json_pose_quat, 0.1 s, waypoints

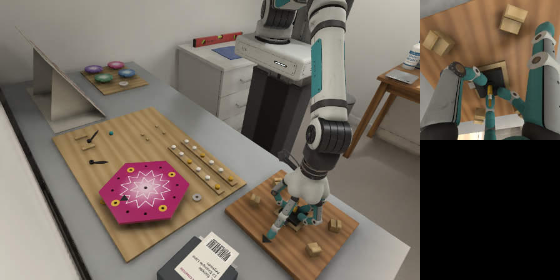R 494 492 839, 0 0 -100, -37 93 0, 28, tips 0 -23 133, 107 -35 135, 13 18 132, -13 18 132, -107 -35 134. Base. Camera 975 635 1378, -56 -57 -60, -75 65 8
{"arm": {"position": [0.494, 0.492, 0.839], "rotation": [0.000, 0.186, -0.982, -0.002], "gripper": 0.028, "thumb": [0.000, -0.023, 0.133], "index": [0.107, -0.035, 0.135], "middle": [0.013, 0.018, 0.132], "ring": [-0.013, 0.018, 0.132], "little": [-0.107, -0.035, 0.134]}, "base": [0.000, 0.000, 0.000]}

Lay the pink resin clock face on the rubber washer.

{"arm": {"position": [0.494, 0.492, 0.840], "rotation": [0.000, 0.194, -0.981, 0.002], "gripper": 0.029, "index": [0.112, -0.036, 0.130], "little": [-0.110, -0.036, 0.132]}}
